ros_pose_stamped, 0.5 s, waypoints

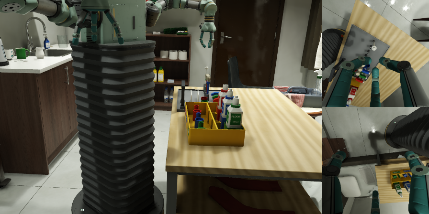R 339 -343 439, 0 0 -100, 0 100 0, 142, tips 0 -82 147, 71 41 147, -71 41 147. L 113 713 324, 0 2 -100, -12 99 2, 22, tips 0 19 147, 17 -10 147, -17 -10 147. Base. Camera 1130 -933 525, -62 72 -31, 75 66 1
right_pose: {position: {x: 0.3387, y: -0.3429, z: 0.4386}, orientation: {x: 0.000, y: -1.000, z: 0.000, w: 0.001}}
right_gripper: {position: 0.1421}
right_thumb: {thumb_x: 0.0000, thumb_y: -0.0818, thumb_z: 0.1467}
right_index: {index_x: 0.0707, index_y: 0.0408, index_z: 0.1467}
right_middle: {middle_x: -0.0707, middle_y: 0.0408, middle_z: 0.1467}
left_pose: {position: {x: 0.1131, y: 0.7133, z: 0.3241}, orientation: {x: -0.058, y: 0.998, z: 0.010, w: 0.002}}
left_gripper: {position: 0.0223}
left_thumb: {thumb_x: 0.0000, thumb_y: 0.0188, thumb_z: 0.1470}
left_index: {index_x: 0.0168, index_y: -0.0097, index_z: 0.1468}
left_middle: {middle_x: -0.0167, middle_y: -0.0095, middle_z: 0.1467}
base: {forward: 0.0000, left: 0.0000, turn_left: 0.000}

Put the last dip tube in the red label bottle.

right_pose: {position: {x: 0.3386, y: -0.3432, z: 0.4382}, orientation: {x: 0.000, y: -1.000, z: -0.001, w: 0.001}}
left_pose: {position: {x: 0.1144, y: 0.7081, z: 0.2843}, orientation: {x: -0.012, y: 1.000, z: 0.001, w: -0.001}}
left_gripper: {position: 0.0224}
left_thumb: {thumb_x: 0.0000, thumb_y: 0.0188, thumb_z: 0.1468}
left_index: {index_x: 0.0163, index_y: -0.0097, index_z: 0.1468}
left_middle: {middle_x: -0.0162, middle_y: -0.0092, middle_z: 0.1468}
base: {forward: 0.0002, left: -0.0001, turn_left: 0.000}
